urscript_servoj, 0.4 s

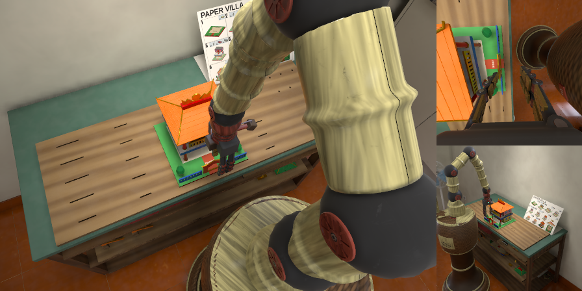R joints 27 -1 47 119 0 15 -93, 332 -155 162, 0 0 -100, -91 41 0, 54. Torso joints 328. Base. Camera 120 173 984, 27 -39 -88, -76 -65 6
servoj([0.4775, -0.0107, 0.8129, 2.0759, 0.0010, 0.2611, -1.6234])
rq_move(151)
set_torso([0.328])
set_base([0.000, 0.000, 0.0000])

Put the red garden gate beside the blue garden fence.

servoj([0.4837, -0.1973, 0.7304, 2.2402, -0.0014, 0.3741, -1.6275])
rq_move(139)
set_base([0.000, 0.000, 0.0001])
